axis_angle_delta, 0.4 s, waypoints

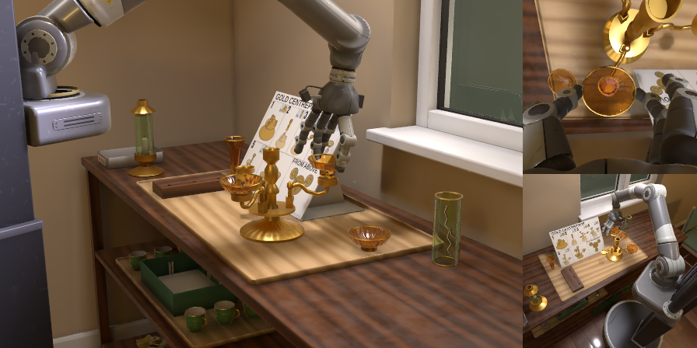R 585 -324 972, -14 9 -99, 38 93 3, 87, tips 0 -59 176, 30 96 176, 0 52 178, -30 98 175. Base. Camera -715 -1387 1374, 69 68 -26, 70 -71 -1

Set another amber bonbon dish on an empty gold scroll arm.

position: 0.0 0.1 -1.5; rotation: -0.72 -0.02 0.69 0.7; gripper: 7.2; thumb: 0.0 0.7 0.0; index: 0.0 -0.1 0.0; middle: 0.0 -1.0 0.0; ring: 0.0 0.0 0.0
base: 0.0 0.0 0.0
